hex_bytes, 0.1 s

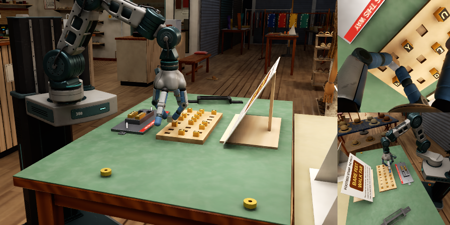R 5 332 1170, 1 100 3, 94 0 -34, 15, tips 0 -17 157, 117 0 144, 0 17 157, -117 0 144. Base. Camera 400, 0 27 96, 100 0 0

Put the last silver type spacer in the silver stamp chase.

85F7587ED800800800ED88008008008008008008008008007F48007E9800800800
